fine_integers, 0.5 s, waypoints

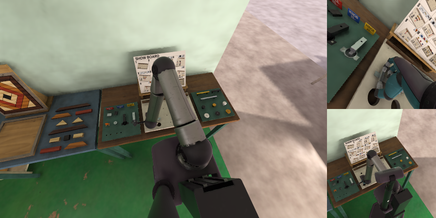R 406 180 891, -1 1 -100, 100 0 -1, 19, tips 17 23 107, 18 69 108, 6 45 63, -10 42 56, -22 41 51. Base. Head -12 60. Camera 8 142 1752, 49 -10 -87, -20 -98 0
40639,18002,89050,-22183,-22094,-47,1915,1715,2291,10686,1771,6936,10763,605,4475,6268,-1001,4228,5598,-2195,4149,5063,0,0,0,-2013,10494

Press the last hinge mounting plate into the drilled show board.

40658,18137,92202,-22177,-22092,-43,2977,1557,1547,10735,1655,7724,10793,605,4364,7090,-999,4017,6061,-2148,3990,5520,1,4,0,-2011,10494
